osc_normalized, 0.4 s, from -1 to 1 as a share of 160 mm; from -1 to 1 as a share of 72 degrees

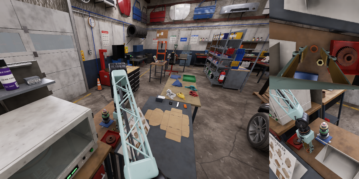R 547 -654 44, 0 1 -100, -1 100 1, 62. Camera 16 126 989, 36 -83 -43, -92 -40 0

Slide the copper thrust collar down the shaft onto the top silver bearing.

[0.000, 0.002, -0.084, 0.000, 0.000, 0.000, 0.29]
